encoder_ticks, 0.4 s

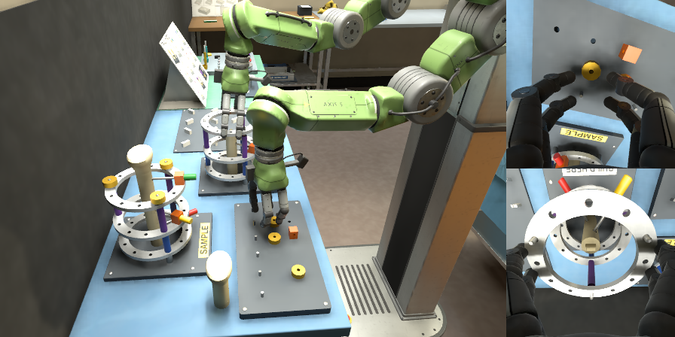R joints -26 -5 61 50 38 -121 -23, 520 -2 161, 14 0 -99, 0 100 0, 126, tips 18 -81 142, 18 81 142, -18 81 142, -18 -81 143. L joints 7 -18 44 68 39 -116 -43, 446 241 42, 1 0 -100, -26 97 -1, 38, tips 18 27 147, 18 -27 147, -18 -27 147, -18 27 146. Torso joints 826. Base. Camera 524 857 564, -6 -84 -54, -100 8 0
1752,1987,2743,2615,2480,666,1785,126,18,-81,142,18,81,142,-18,81,142,-18,-81,143,2126,1848,2553,2825,2492,725,1556,38,18,27,147,18,-27,147,-18,-27,147,-18,27,146,826,0,0,2048

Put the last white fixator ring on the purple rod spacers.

1753,1988,2730,2616,2470,683,1774,126,17,-51,150,19,41,151,-17,45,150,-17,-43,151,2126,1849,2553,2825,2492,725,1556,37,18,27,147,18,-27,147,-18,-27,147,-18,27,146,826,0,0,2048
